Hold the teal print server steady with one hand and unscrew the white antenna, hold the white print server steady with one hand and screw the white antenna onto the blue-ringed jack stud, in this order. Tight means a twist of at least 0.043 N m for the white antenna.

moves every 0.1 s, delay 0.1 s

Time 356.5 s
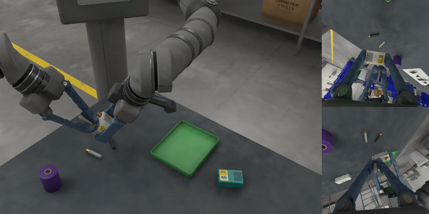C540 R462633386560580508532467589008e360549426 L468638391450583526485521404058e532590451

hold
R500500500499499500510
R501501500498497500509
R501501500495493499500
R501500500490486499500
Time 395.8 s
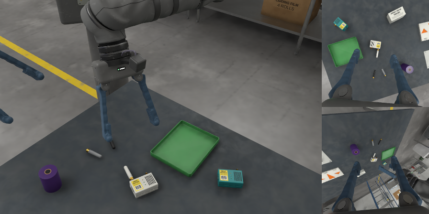C540 R428609383560580508543459580100e336548441 L487626376518592465411500455100e539567452

done
